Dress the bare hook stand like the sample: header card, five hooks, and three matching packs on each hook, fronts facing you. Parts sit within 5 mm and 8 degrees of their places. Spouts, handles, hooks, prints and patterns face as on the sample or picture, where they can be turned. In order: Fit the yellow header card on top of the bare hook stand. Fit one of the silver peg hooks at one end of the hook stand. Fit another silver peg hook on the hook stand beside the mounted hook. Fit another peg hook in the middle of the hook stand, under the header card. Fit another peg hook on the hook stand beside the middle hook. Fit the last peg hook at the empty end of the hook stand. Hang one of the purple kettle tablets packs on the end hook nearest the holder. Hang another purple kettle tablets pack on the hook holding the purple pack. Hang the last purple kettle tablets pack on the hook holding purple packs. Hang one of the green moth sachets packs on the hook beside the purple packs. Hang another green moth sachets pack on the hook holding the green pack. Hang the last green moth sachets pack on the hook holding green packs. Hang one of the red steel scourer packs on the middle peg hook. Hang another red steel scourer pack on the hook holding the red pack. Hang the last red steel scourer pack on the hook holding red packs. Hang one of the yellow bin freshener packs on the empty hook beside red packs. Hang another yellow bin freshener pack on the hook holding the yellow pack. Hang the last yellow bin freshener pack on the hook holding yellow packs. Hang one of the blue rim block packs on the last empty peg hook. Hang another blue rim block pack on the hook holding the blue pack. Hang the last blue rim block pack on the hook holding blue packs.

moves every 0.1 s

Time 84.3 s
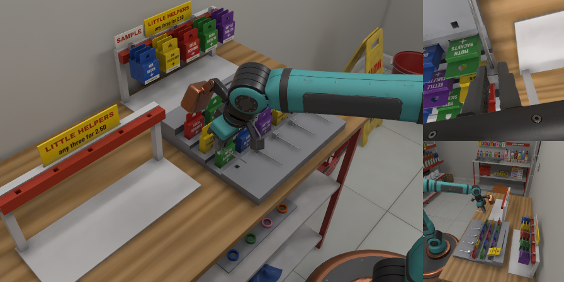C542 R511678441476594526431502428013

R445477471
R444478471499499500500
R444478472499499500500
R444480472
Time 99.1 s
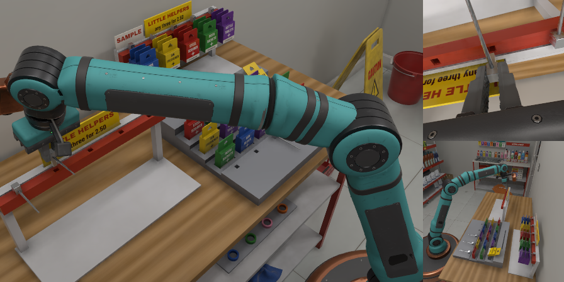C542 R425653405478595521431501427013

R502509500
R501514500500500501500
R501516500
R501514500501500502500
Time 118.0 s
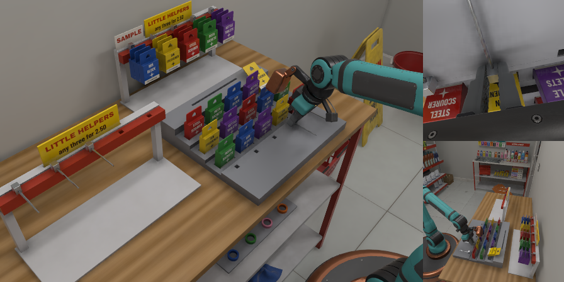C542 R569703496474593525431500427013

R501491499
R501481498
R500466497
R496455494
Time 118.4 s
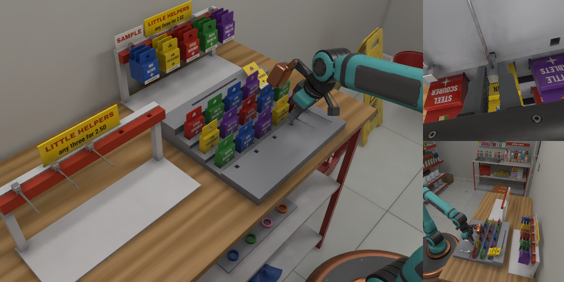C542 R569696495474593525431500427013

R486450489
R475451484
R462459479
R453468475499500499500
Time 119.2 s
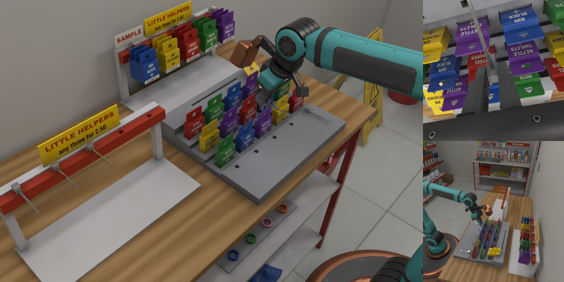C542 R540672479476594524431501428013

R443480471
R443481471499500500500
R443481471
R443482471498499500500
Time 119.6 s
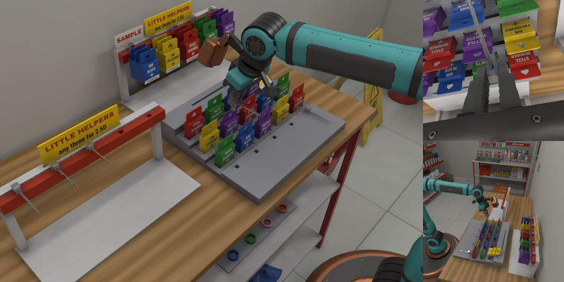C542 R520665469477594524431501428013

R443482471
R443483471
R442484471499500500500
R442485471
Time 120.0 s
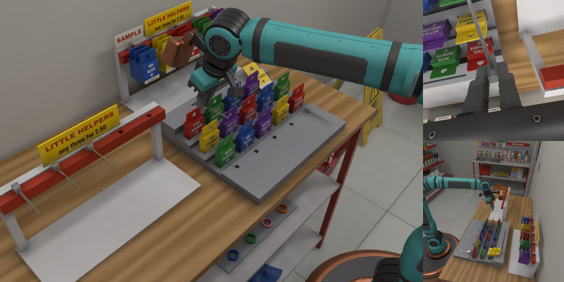C542 R499659459477595522431501427013

R442486472499500500500
R442487471499500500500
R442488471499500500500
R443490471
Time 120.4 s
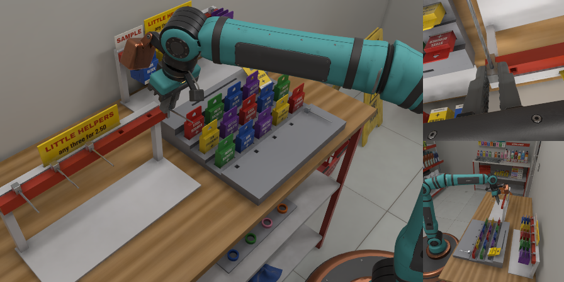C542 R479655448478595522431501428013

R445492472499500500500
R449494474
R456496478499500500500
R465497482
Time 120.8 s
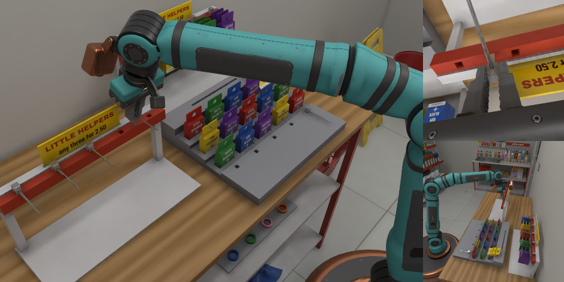C542 R461654439479595521431500428013

R475498487499499500500
R483498491
R491499495
hold
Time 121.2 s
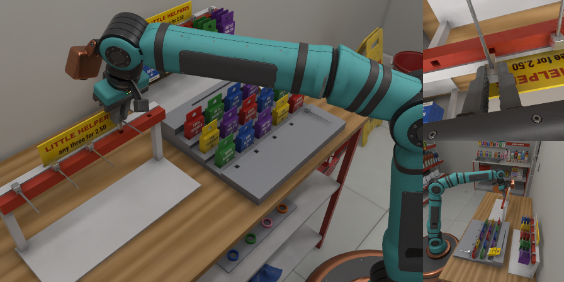C542 R455654436479596520432500427013

hold
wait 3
R502498501
hold
R502498501
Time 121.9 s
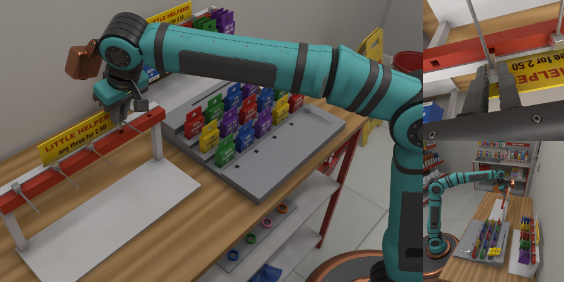C542 R455654436479596520432500427013

hold
hold
R501503501
R501508501
R501514500501501501500
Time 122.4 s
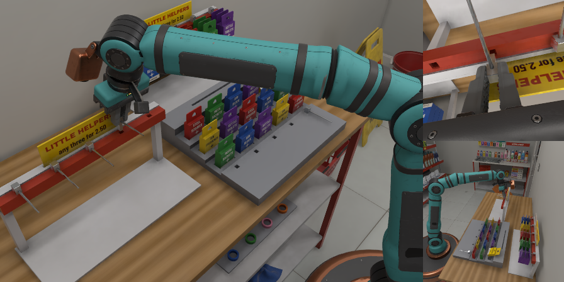C542 R455656436479596520432500427013

R502516500
R502515499502500502500
R501513500
R502508500501500501500
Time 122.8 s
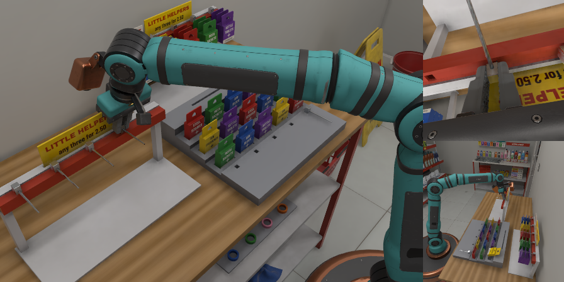C542 R455661436477595522431500427013

hold
hold
hold
R501500500500500500517
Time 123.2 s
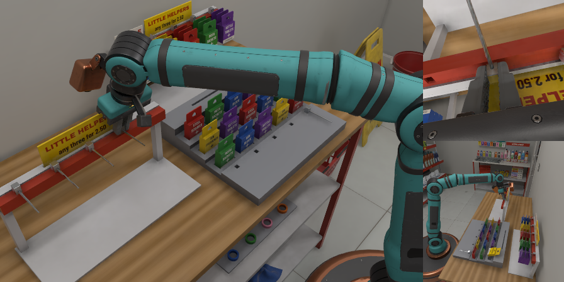C542 R455662436476595522431500427013

hold
hold
hold
R503494499
R505486497
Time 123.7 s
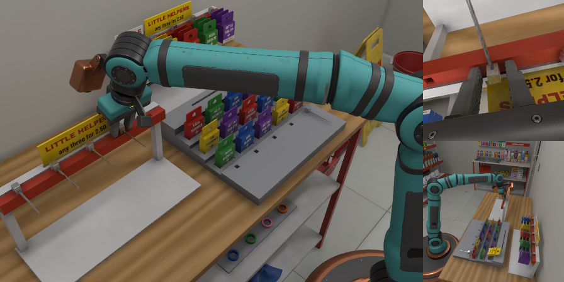C542 R455662436476595522431500427030

R510477497
R516470497
R525474503
R535485511
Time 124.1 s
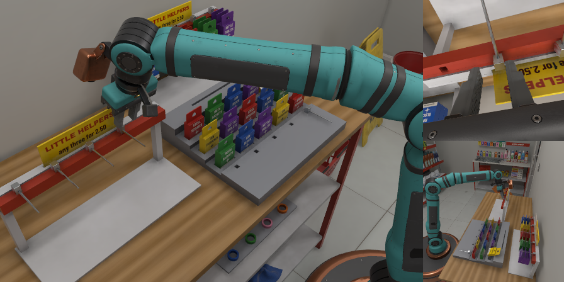C542 R460653435476595522431500427030

R544500520
R552510527501500500500
R557516530
R559518532
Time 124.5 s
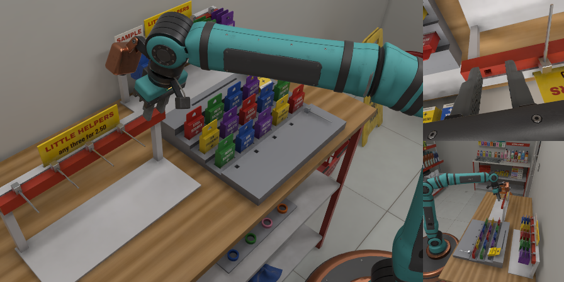C542 R476655444476594523431500427030

R559518533
R558518533
R558518532
R558519532501500500500
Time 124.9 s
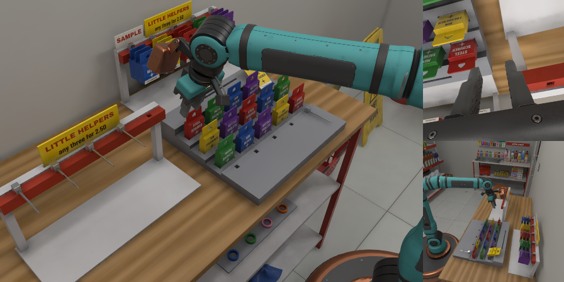C542 R497662456476594522431500427030

R559519532
R559519532
R558518532501501500500
R558519532
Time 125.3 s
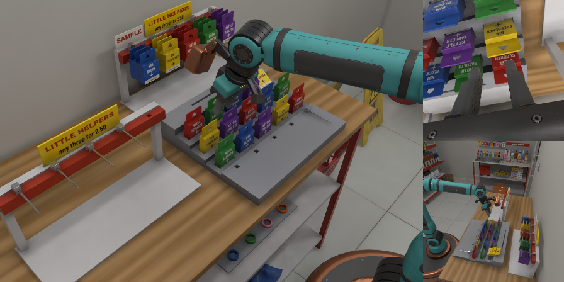C542 R517670468475594523431500427030

R558519532
R559519532501500500500
R558518532
R558518532
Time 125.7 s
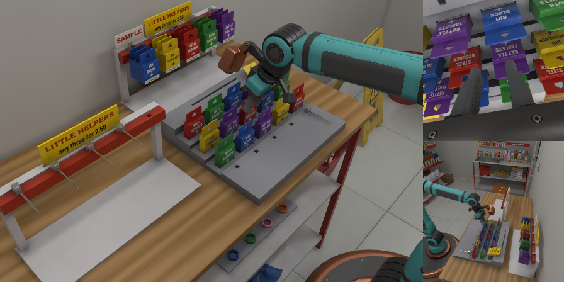C542 R537677480475594524431500427030

R558518532
R558519532
R559519532
R558519532501500500500
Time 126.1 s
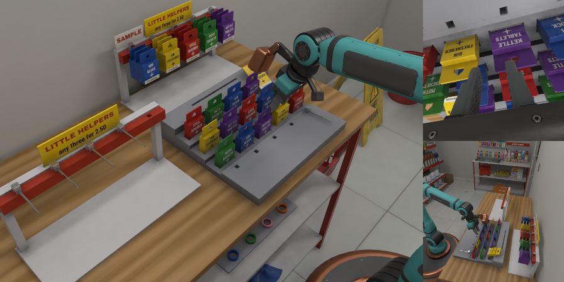C542 R558684492475594524431500427030

R557518532
R554517530
R549516527
R542514523
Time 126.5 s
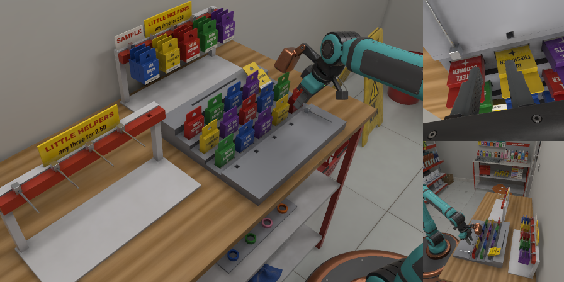C542 R577690503474594524431500427030

R533510519
R523506513501501500500
R514503508
R507501503
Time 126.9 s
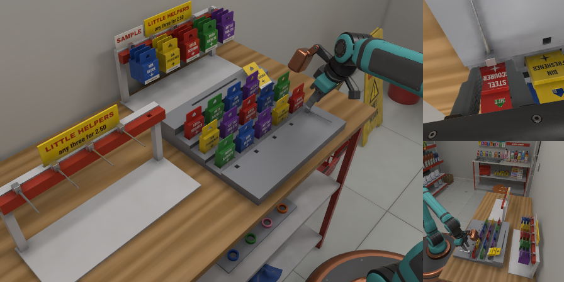C542 R586694508474593525431500428030

hold
hold
hold
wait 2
R500499498
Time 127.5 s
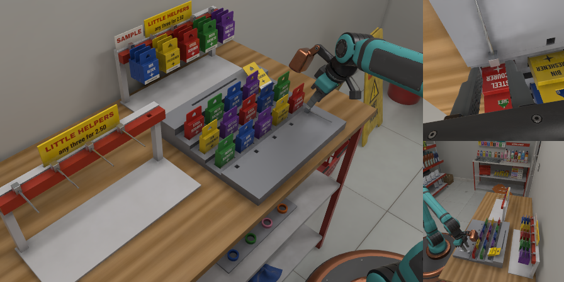C542 R586694509474593525431500428030

hold
hold
hold
R499505501
R497511502
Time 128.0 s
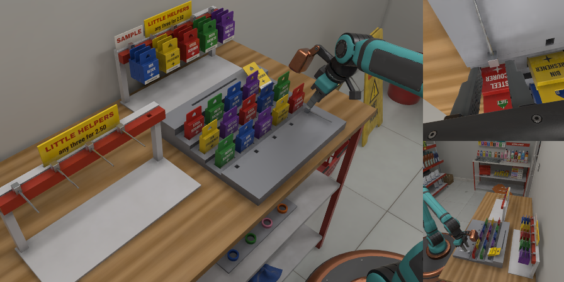C542 R586694509474593525431500428030

R495518504
R495520505
R496518505
R497513503
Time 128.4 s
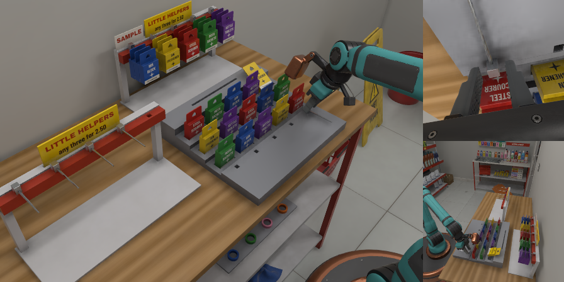C542 R584701511475593525431500428030

hold
hold
hold
R500499499500500500470
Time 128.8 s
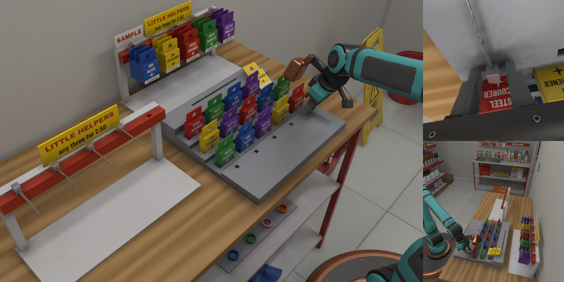C542 R584703511474593525431500428030

hold
hold
hold
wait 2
R501491499
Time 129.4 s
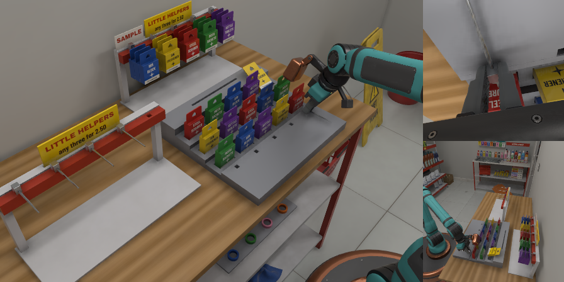C542 R584703511475593525431500428013

R501481498
R500466497
R497455494
R487449489
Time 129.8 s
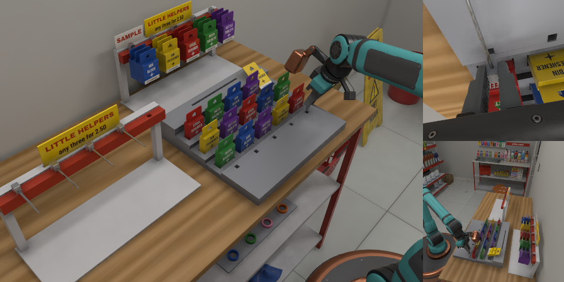C542 R583694510475593525431500428013

R475451484
R461459479499500499500
R452468475
R447474473
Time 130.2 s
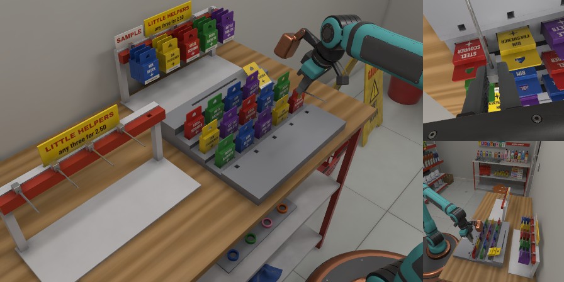C542 R572679504476594524431501428013

R445476472
R444478471499499500500
R443478471
R443480471
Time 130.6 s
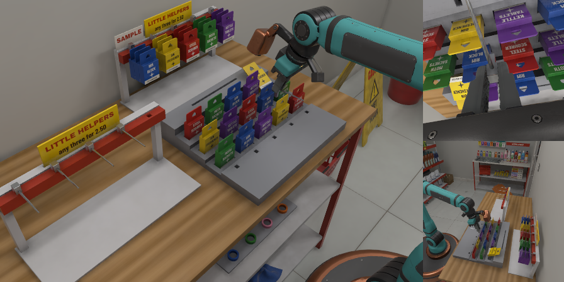C542 R552671493477594524431501428013

R443480472
R443481471499500500500
R443481471
R443482471
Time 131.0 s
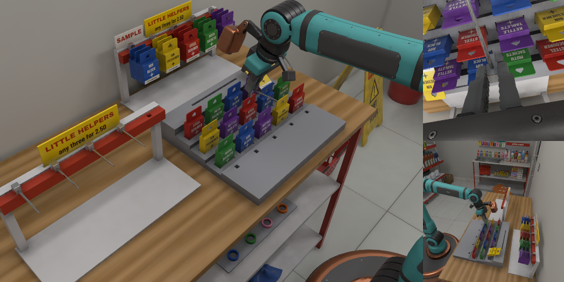C542 R532664483477595523431501428013

R443483471499500500500
R443484471
R442485471498500500500
R442486471
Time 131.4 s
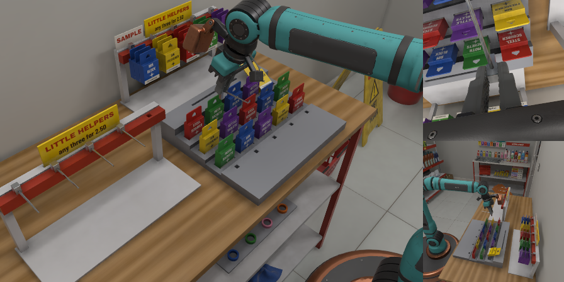C542 R511659473478595523431501428013

R442487471
R442489471
R442490471499500500500
R445492472
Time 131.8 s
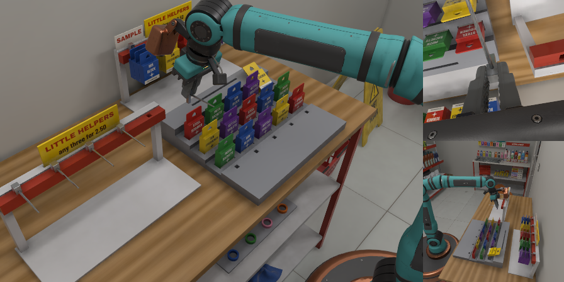C542 R491655463478595522431501428013

R448494474
R456496478499499500500
R464497482
R475498487
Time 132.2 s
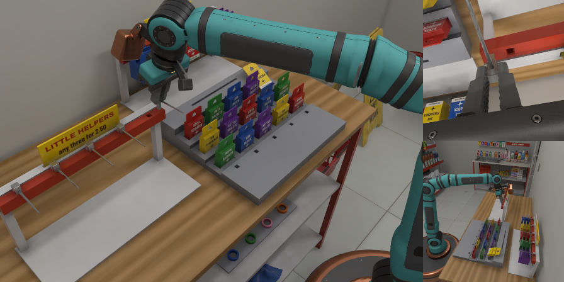C542 R474653454479596521431501427013

R483498491
R492498495
hold
R500499499
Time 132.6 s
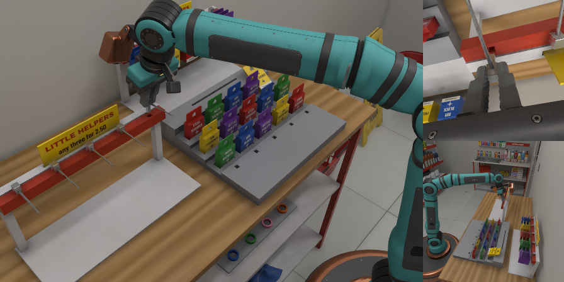C542 R469653452479596520431500427013

hold
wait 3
R502499501
hold
hold
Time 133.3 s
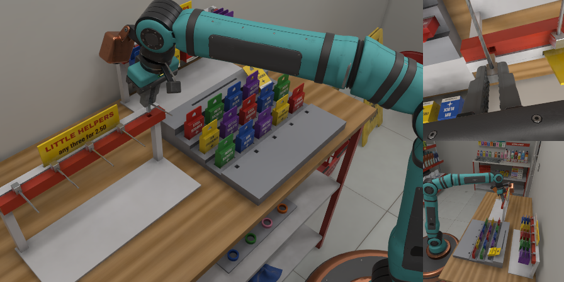C542 R470653452479596520431500427013

hold
hold
R501503499
R501508499
R501514499
